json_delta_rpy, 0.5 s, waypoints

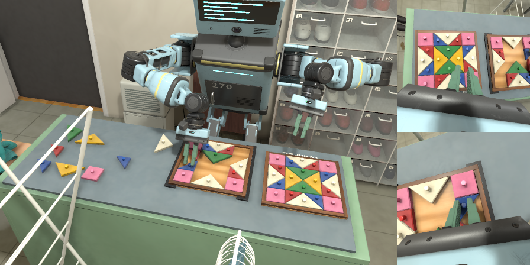R 617 -74 53, 49 0 -87, -1 -100 0, 16. L 524 284 175, 54 -14 -83, -24 -97 1, 15. Base. Camera 1488 163 858, -78 -18 -60, -24 97 1

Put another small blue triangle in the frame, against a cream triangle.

{"right": {"position": {"x": 5.3, "y": -43.1, "z": 35.8}, "rotation": {"roll": 0.0, "pitch": 0.1, "yaw": 0.0}}, "left": {"position": {"x": 0.0, "y": 0.0, "z": -0.1}}, "base": {"forward": 0.1, "left": 0.1, "turn_left": 0.0}}
